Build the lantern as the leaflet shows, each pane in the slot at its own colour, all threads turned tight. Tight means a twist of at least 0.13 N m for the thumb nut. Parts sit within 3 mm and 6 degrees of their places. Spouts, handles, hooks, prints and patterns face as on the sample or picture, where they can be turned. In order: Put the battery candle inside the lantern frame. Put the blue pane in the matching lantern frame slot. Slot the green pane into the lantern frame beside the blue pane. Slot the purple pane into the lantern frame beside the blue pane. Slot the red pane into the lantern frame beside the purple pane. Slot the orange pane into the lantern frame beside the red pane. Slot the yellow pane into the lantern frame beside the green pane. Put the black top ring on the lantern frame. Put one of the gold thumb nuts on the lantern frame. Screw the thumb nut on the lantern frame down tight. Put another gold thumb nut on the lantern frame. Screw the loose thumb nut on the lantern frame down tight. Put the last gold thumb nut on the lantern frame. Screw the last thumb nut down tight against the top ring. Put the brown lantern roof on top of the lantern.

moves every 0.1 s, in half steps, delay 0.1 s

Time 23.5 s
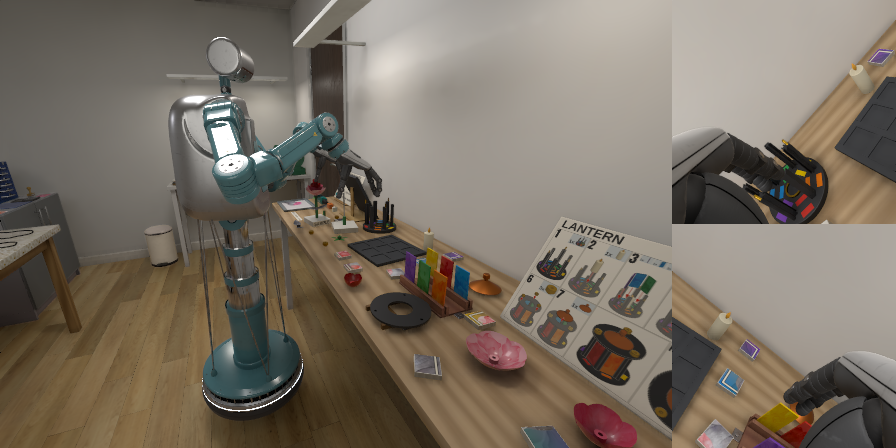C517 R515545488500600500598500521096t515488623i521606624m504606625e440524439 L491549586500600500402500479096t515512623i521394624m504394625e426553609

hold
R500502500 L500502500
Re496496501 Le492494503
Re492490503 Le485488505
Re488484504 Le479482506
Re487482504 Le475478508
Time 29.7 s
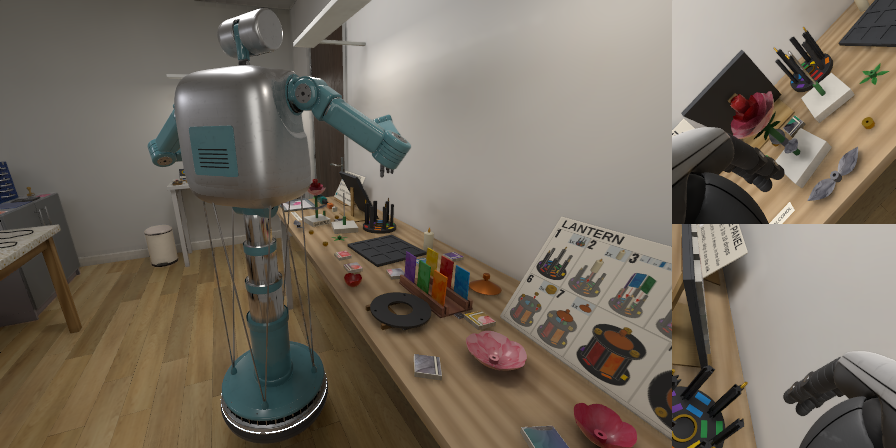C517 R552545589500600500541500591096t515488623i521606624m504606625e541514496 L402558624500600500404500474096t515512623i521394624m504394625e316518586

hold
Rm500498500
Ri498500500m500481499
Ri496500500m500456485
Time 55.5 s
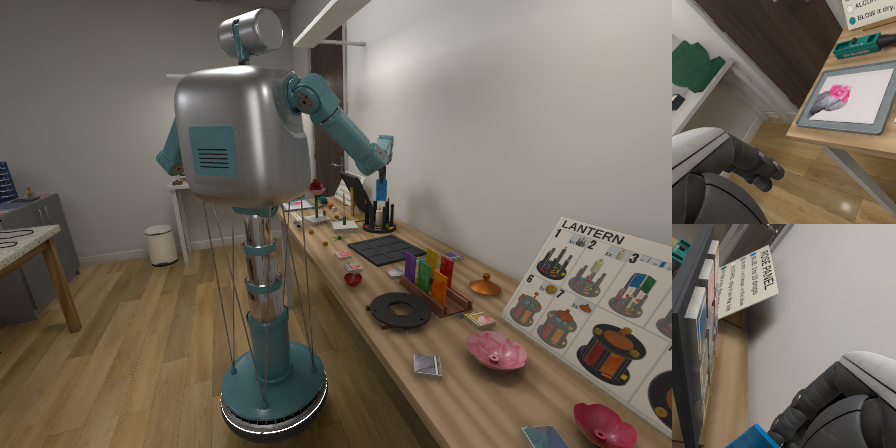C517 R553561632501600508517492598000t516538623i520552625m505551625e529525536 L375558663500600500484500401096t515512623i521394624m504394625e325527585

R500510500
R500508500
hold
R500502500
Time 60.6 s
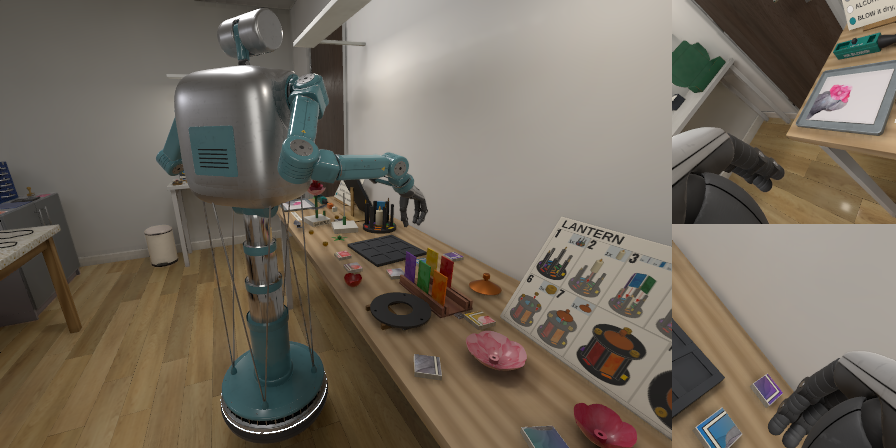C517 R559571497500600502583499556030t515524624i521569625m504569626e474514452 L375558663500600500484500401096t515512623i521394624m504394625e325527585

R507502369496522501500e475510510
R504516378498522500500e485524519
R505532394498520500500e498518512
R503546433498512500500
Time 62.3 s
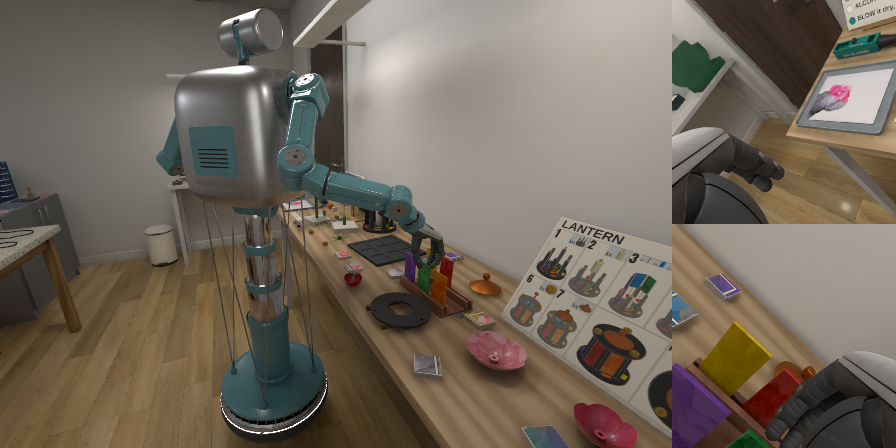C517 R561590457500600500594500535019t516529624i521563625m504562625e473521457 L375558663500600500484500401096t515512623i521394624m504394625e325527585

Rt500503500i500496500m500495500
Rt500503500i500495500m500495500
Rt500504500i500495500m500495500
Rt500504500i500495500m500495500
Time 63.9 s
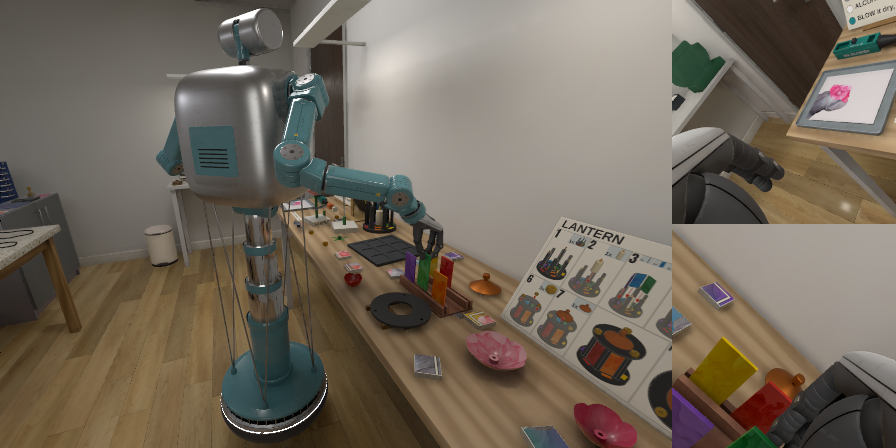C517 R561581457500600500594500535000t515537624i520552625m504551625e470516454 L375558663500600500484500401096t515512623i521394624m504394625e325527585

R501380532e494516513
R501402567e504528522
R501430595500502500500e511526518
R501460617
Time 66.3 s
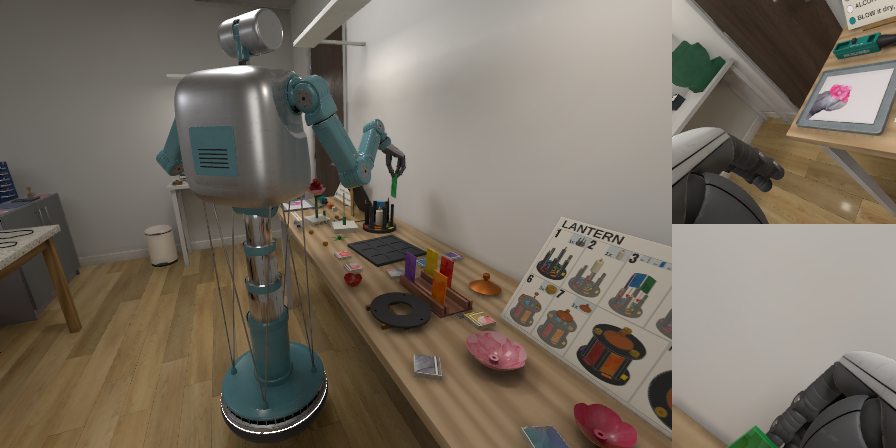C517 R563548600503600500596497527000t515537624i520552625m504551625e515536534 L375558663500600500484500401096t515512623i521394624m504394625e325527585

R499526608502500498500
R499542567e498482537
R499548529e502498502
R501534504
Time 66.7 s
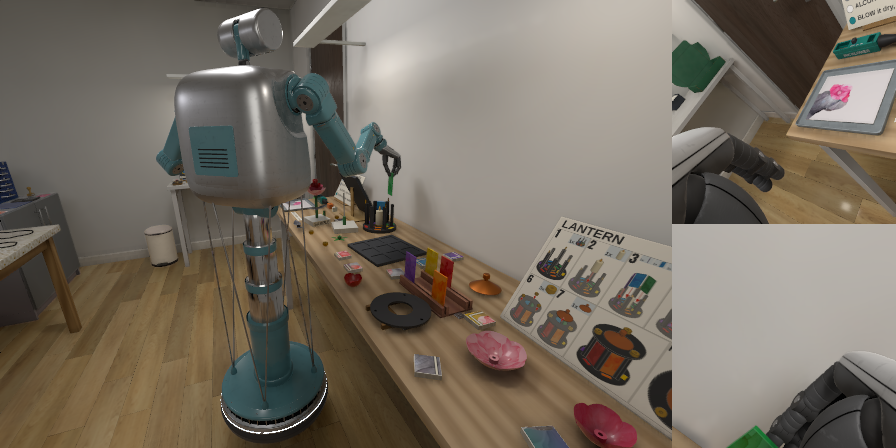C517 R563551620504600499597496526000t515537624i520552625m504551625e514529550 L375558663500600500484500401096t515512623i521394624m504394625e325527585

R502514498
hold
hold
hold
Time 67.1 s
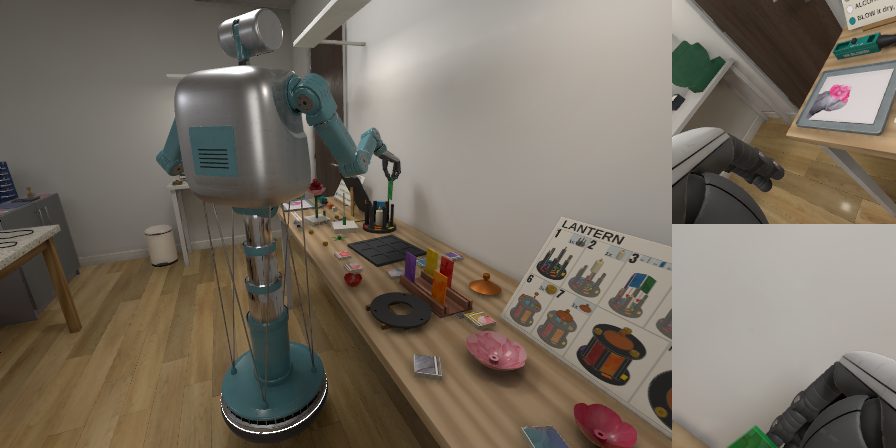C517 R563557622504600500596496526000t515537624i520552625m504551625e514530548 L375558663500600500484500401096t515512623i521394624m504394625e325527585

R500508500502496498500
R498516500503492495500
R498520500503492495500
R498518500504492497500
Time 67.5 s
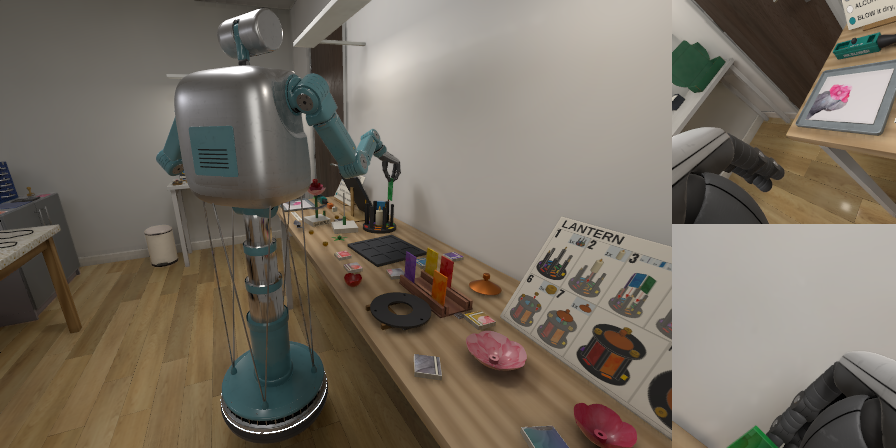C517 R563558622505600501596494529000t515537624i520552625m504551625e514531547 L375558663500600500484500401096t515512623i521394624m504394625e325527585

hold
hold
hold
R500502500500500498500
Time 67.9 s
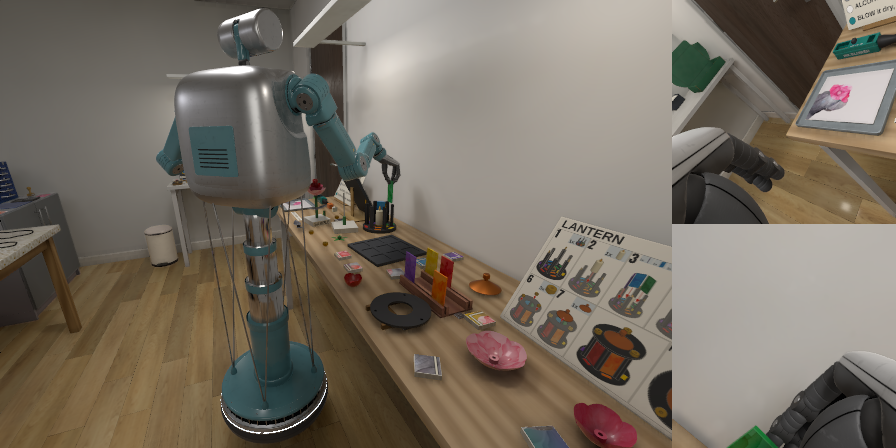C517 R563561622507600503594493532000t515537624i520552625m504551625e514532545 L375558663500600500484500401096t515512623i521394624m504394625e325527585

Rt499514495m501493496
R500506500
R500508502
R500510502
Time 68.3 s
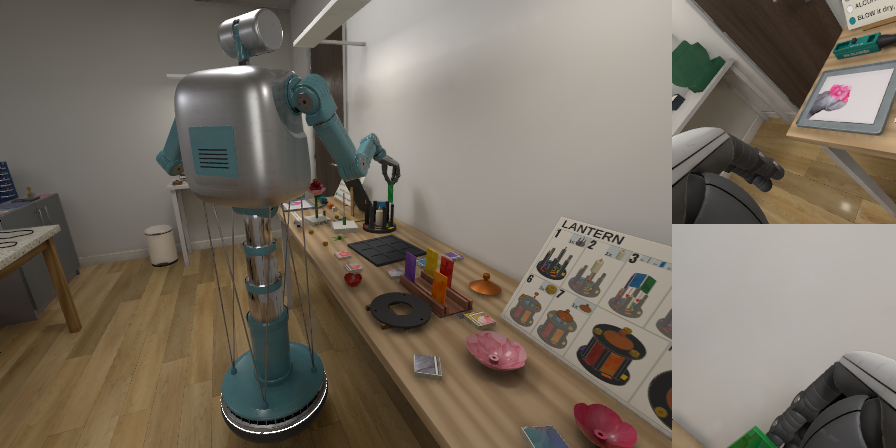C517 R563561622508600503594492532000t514537624i520551625m504551625e514532545 L375558663500600500484500401096t515512623i521394624m504394625e325527585

R500510500
R500508498
hold
hold
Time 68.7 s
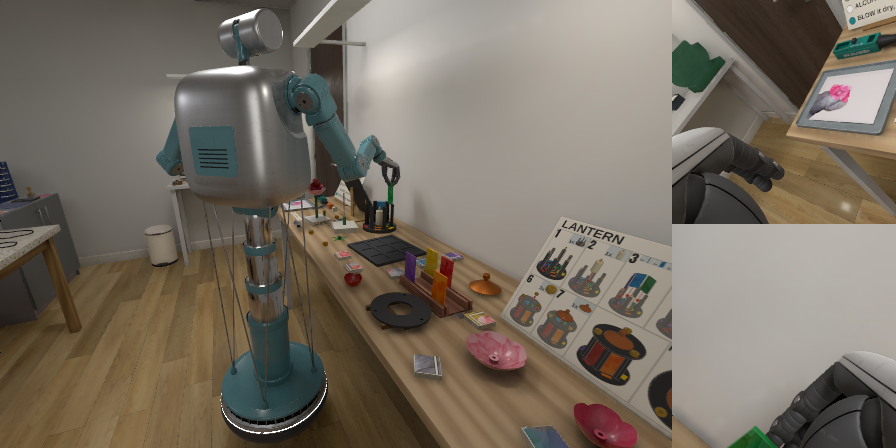C517 R563563622508600503594492532000t514537624i520551625m504551625e513533544 L375558663500600500484500401096t515512623i521394624m504394625e325527585

hold
R500520500
R500540500
R500554500
R500558500
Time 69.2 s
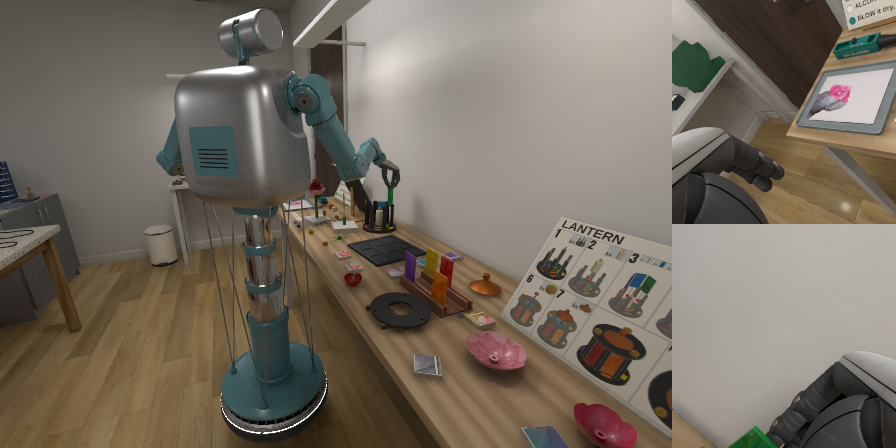C517 R563567622507600503594492532000t514537624i520551625m504551625e513533544 L375558663500600500484500401096t515512623i521394624m504394625e325527585

R500560500
R500558500
R500554498
R500550498
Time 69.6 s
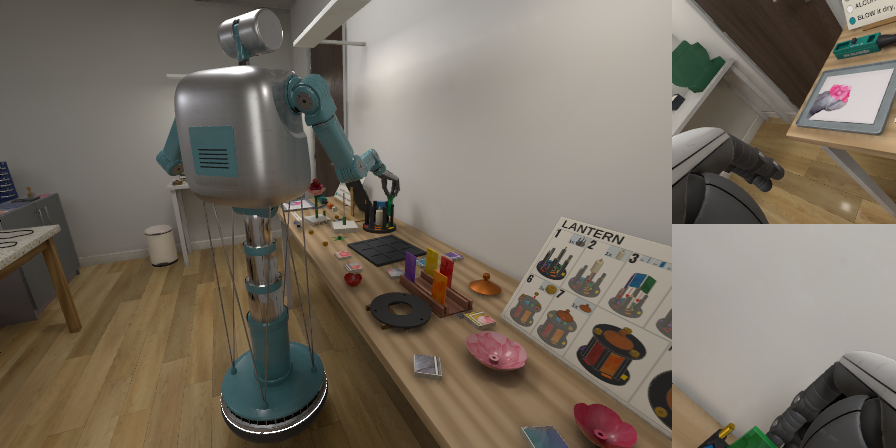C517 R563580622507600503594492532000t514537624i520551625m504551625e511534544 L375558663500600500484500401096t515512623i521394624m504394625e325527585

R500540500
R500528500
R500514500
hold
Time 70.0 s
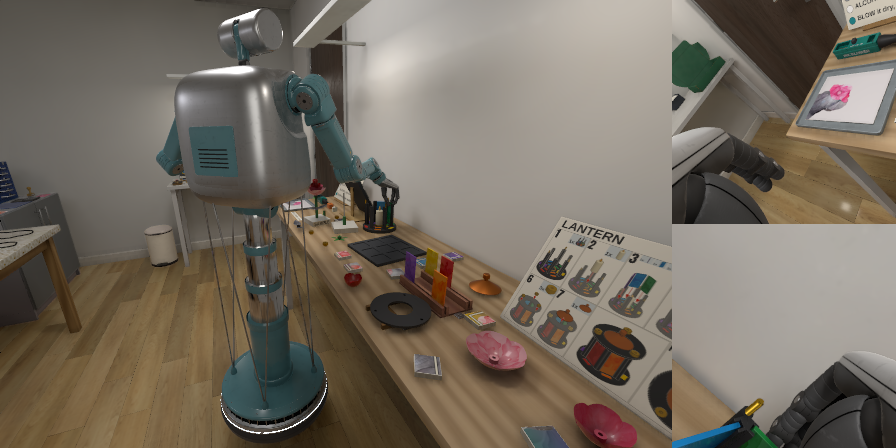C517 R563588622507600503594492532000t514537624i520551625m504551625e510534544 L375558663500600500484500401096t515512623i521394624m504394625e325527585

hold
Rt500511496i500494497m501495497
R500502500t500504499i500498499m500498499
Rt500499500i500501500m500501500
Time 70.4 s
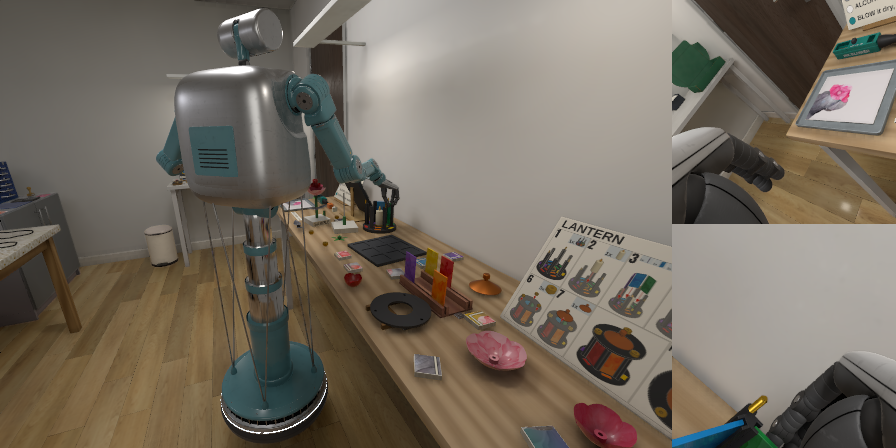C517 R563589622508600503594492532000t514537624i521552625m504551625e510534544 L375558663500600500484500401096t515512623i521394624m504394625e325527585

R500500500t500499500i500501500
R500498500t500498500i500502500m500502500
R500492500t500498500i500502500m500502500
R500472500t500495500i500507500m500507500
R501450496t500490500i500513500m500514500
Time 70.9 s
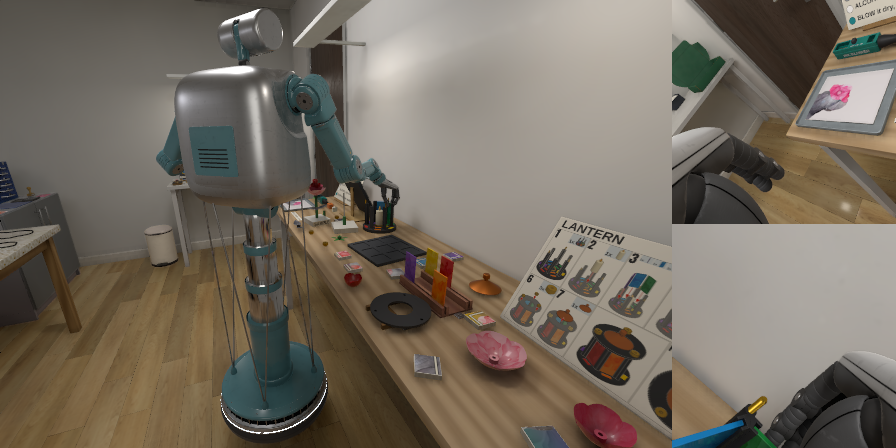C517 R563589622507600503594492532003t515535624i521554625m504553625e510534544 L375558663500600500484500401096t515512623i521394624m504394625e325527585

R500430474t500489500i500514500m500515500
R497422444t501493500m500510500e515514445
R496446412498500502500t501498500
R494476388
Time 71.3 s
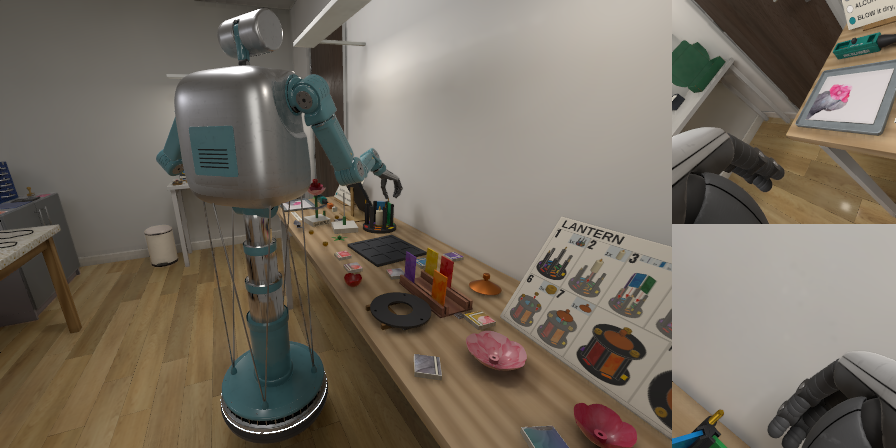C517 R563575617508600503594492532029t515524624i521568625m504568625e511536538 L375558663500600500484500401096t515512623i521394624m504394625e325527585

R494496375498500502500
R493500373498500502500
R493500373
R493500373498500502500
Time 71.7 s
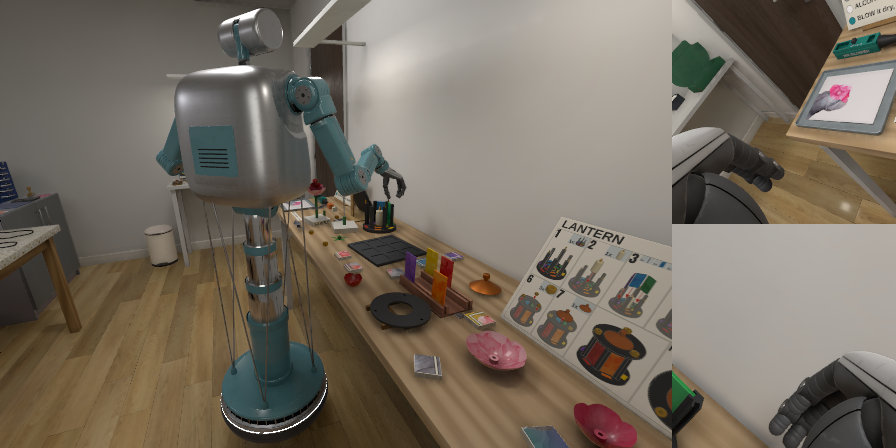C517 R561572592506600503594493532030t515524624i521569625m504569625e511541515 L375558663500600500484500401096t515512623i521394624m504394625e325527585

R493502373e486484379
R494502375498498502500e480474380
R494500375e471466383
R494500375498500502500
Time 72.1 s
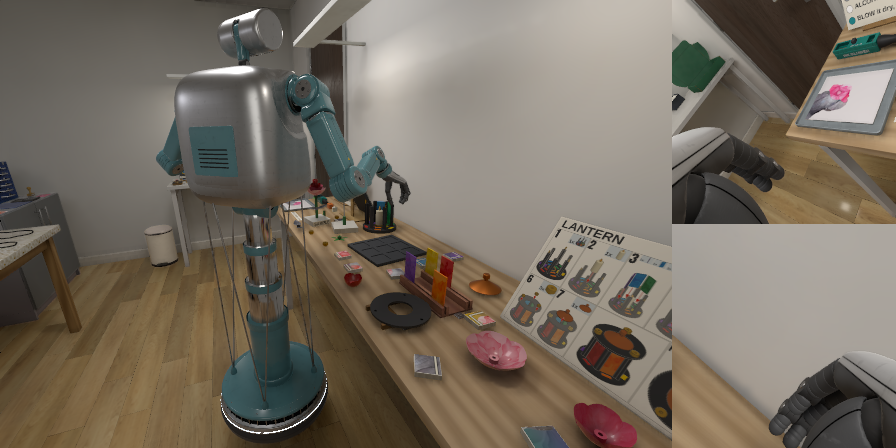C517 R560572565505600502594494533030t515524624i521569625m504569625e507538489 L375558663500600500484500401096t515512623i521394624m504394625e325527585

R494500375498500502500
R494500375498500502500
R494500375498500502500
R493502373498500502500
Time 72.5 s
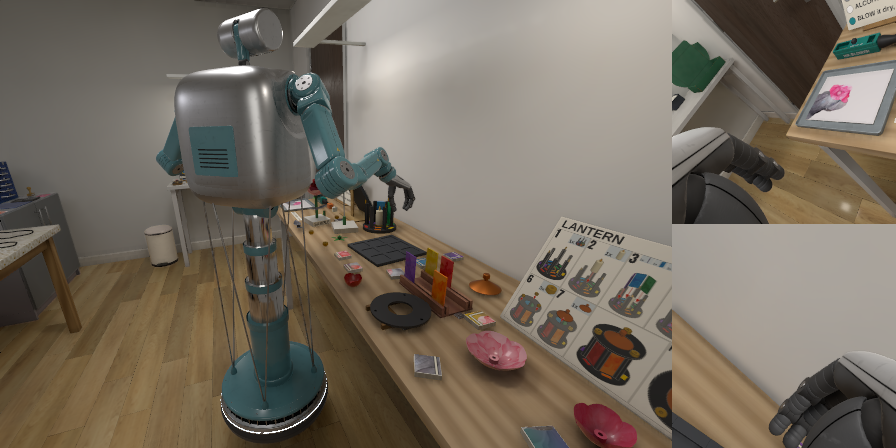C517 R559572539504600502594496534030t515524624i521569625m504569625e497528466 L375558663500600500484500401096t515512623i521394624m504394625e325527585

R493502373498500502500
R494500375498500502500e424448454
R494500375498500502500e411470478
R494500375e427460477
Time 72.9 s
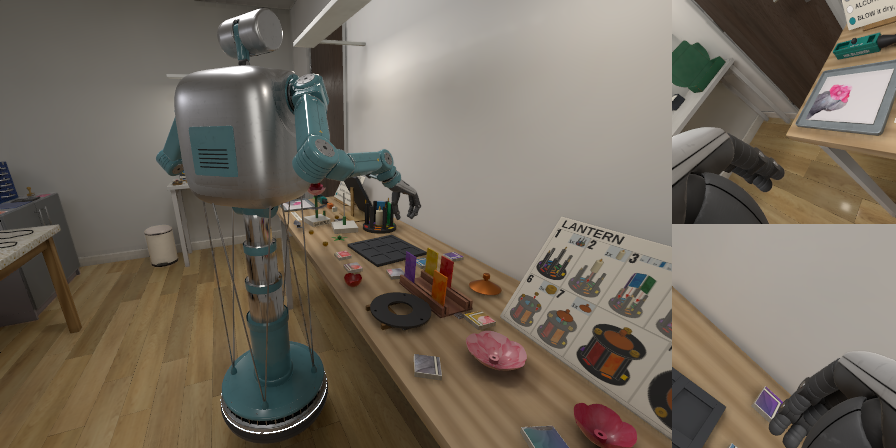C517 R557572513502600501594498534030t515524624i521569625m504569625e483514452 L375558663500600500484500401096t515512623i521394624m504394625e325527585

R493502373498500502500e452438467
R494504375e461444474
R496518387e466472491
R495536406498500500500e474496502
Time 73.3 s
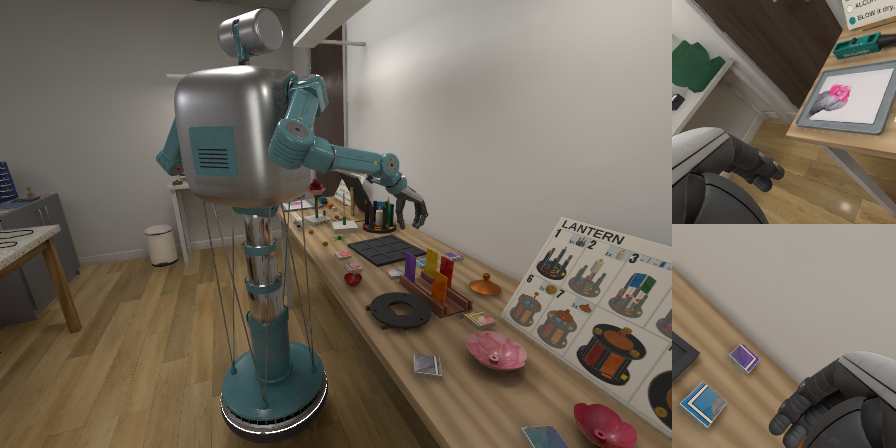C517 R556572487500600501594499534030t515524624i521569625m504569625e471504446 L375558663500600500484500401096t515512623i521394624m504394625e325527585

R497546442e488520512
R498546478e497532517
R500530498e500522512
Re501508504
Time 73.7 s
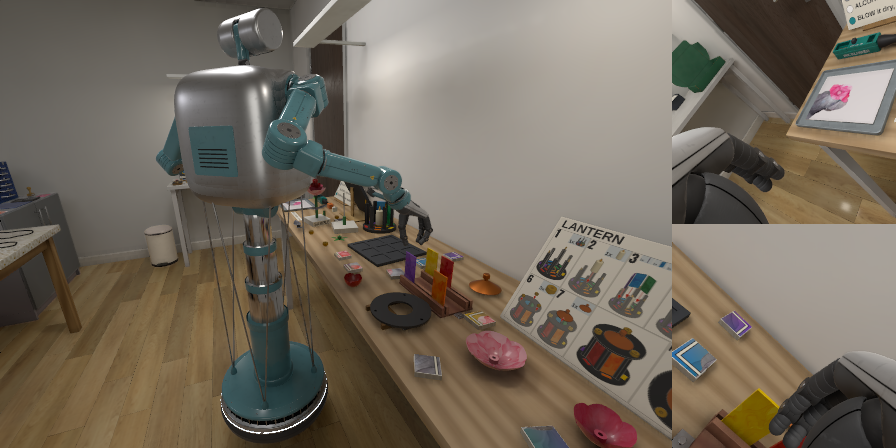C517 R555580473500600500594500534030t515524624i521569625m504569625e468506448 L375558663500600500484500401096t515512623i521394624m504394625e325527585

hold
hold
hold
R500522502t500506500i500496500m500495500
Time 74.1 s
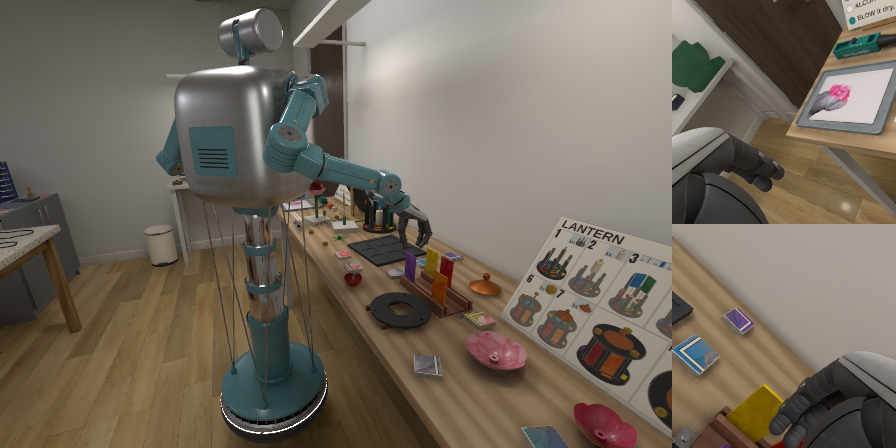C517 R555581473500600500594500534030t515524624i521569625m504569625e468507448 L375558663500600500484500401096t515512623i521394624m504394625e325527585

R500542502500498500500
R500550502i500496500m500495500
R500544500t500504500i500495500m500495500
R498528500t500504500m500495500
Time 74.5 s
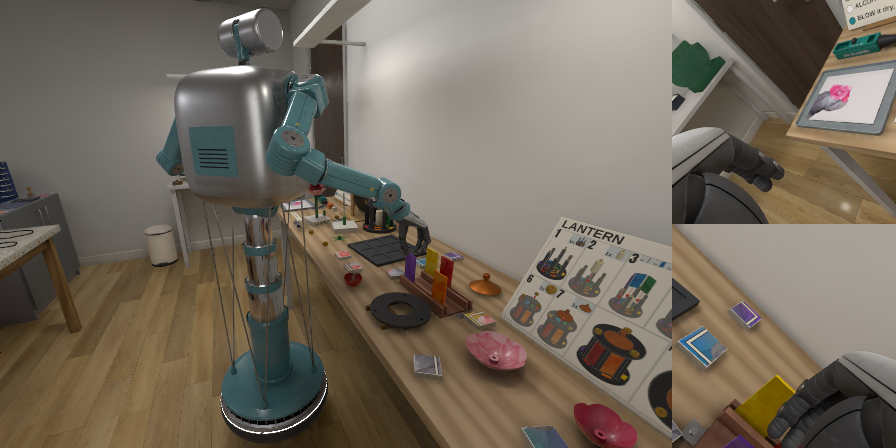C517 R555588473500600500594500535020t515529624i521566625m504565625e469510450 L375558663500600500484500401096t515512623i521394624m504394625e325527585

Ri500495500m500495500
Rt500504500i501495500m500494500
R500500500t500504500i501495500m500494500
Rt500504500i500495500m500494500
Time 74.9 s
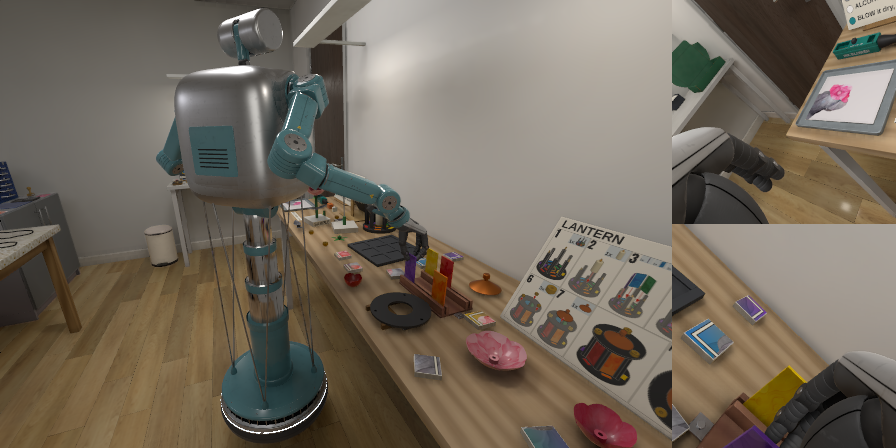C517 R555592474500600500594500535010t516534624i521560625m504558626e470511451 L375558663500600500484500401096t515512623i521394624m504394625e325527585

Rt500504500i500495500m500494500
Rt499504500i500495500
Rt500501500m500498499
Rt500507498i499497499m500497498
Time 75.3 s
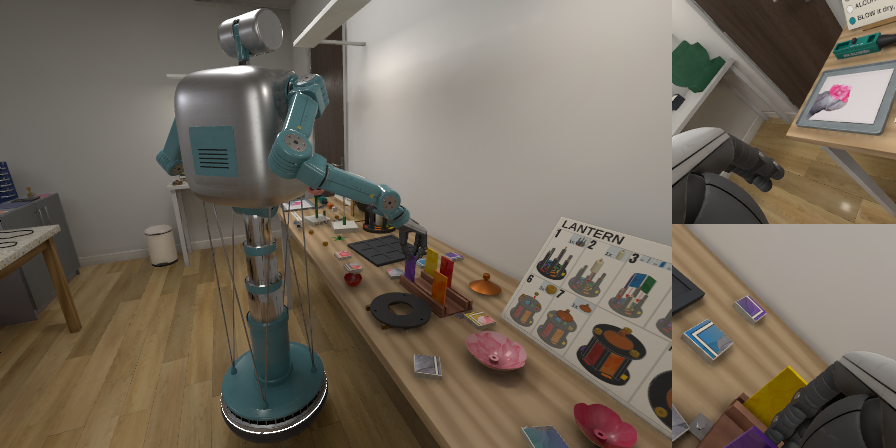C517 R555592474500600500594500535002t515537625i521554626m504553626e470511451 L375558663500600500484500401096t515512623i521394624m504394625e325527585

Rt501513495i499494497m501495497
Rt502516494i499492496m501494497
hold
Rt501516494i499491496m500492496
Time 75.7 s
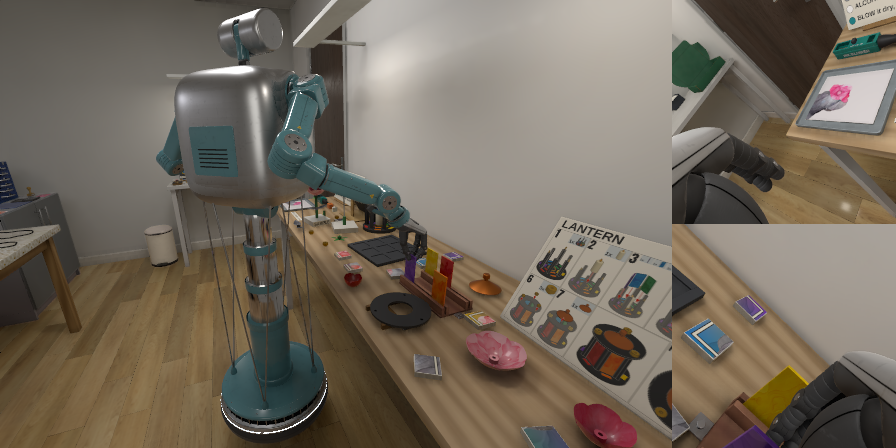C517 R555592473500600500594500535000t516539624i521553625m504552626e470511451 L375558663500600500484500401096t515512623i521394624m504394625e325527585

R500488500
R500468500
R500442500
R500414500e480474489
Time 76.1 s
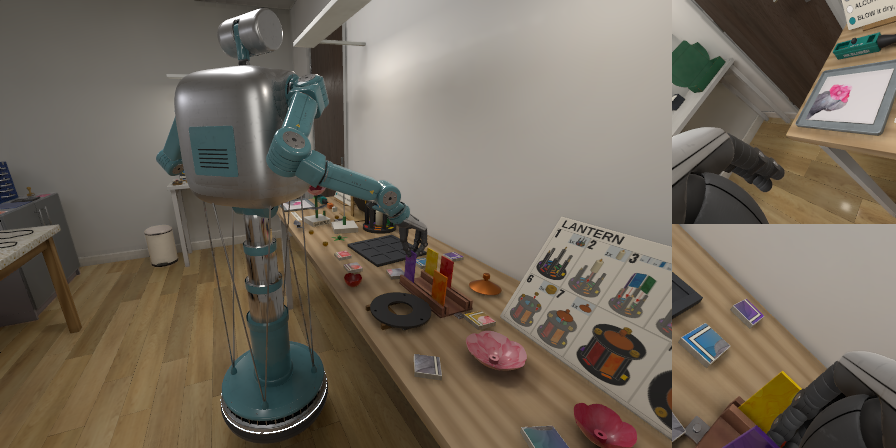C517 R555587474500600500594500535000t515539624i520552625m503552626e469510450 L375558663500600500484500401096t515512623i521394624m504394625e325527585

R500400500e472490501
R500398500e469506511
R500414502e480516515
R500438500e490518514
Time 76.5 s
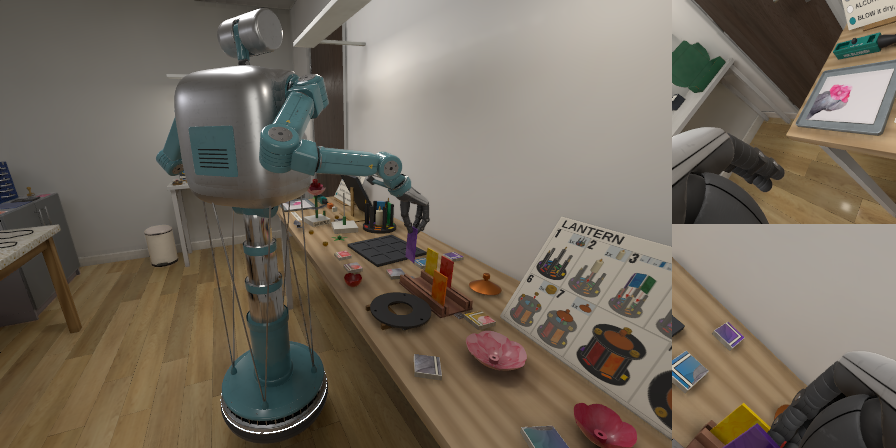C517 R555567474500600500594500535000t515539624i520553625m503552625e464507450 L375558663500600500484500401096t515512623i521394624m504394625e325527585

R500464500e495514509
R500484500e501506504
Re502502502
hold
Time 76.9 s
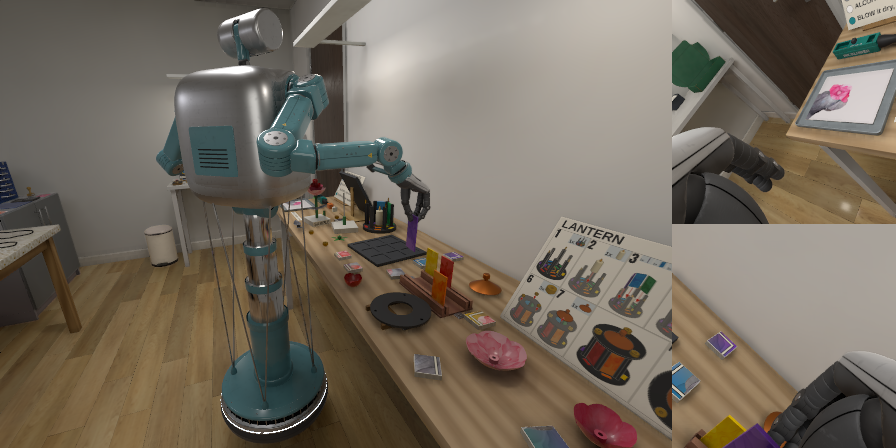C517 R555560474500600500594500535000t515539624i520553625m503552625e462510451 L375558663500600500484500401096t515512623i521394624m504394625e325527585

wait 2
B500500501
B502502510
B505505527
B509508545
